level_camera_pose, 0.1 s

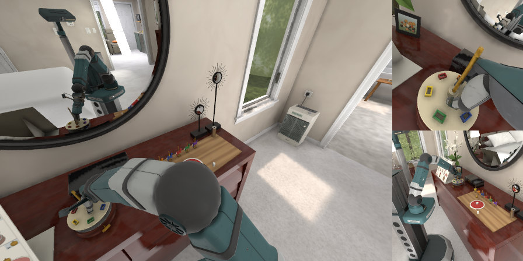R -426 585 272, -25 94 -22, -66 0 75, 15, tips 15 25 124, 15 69 126, 6 42 71. Base. Camera 675, 0 60 80, 100 0 0
R393646318475594478434500575015t500500500i500500500m500500500 B500500500

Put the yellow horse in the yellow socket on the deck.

R393645318475594478433500575016i500499500m500500502
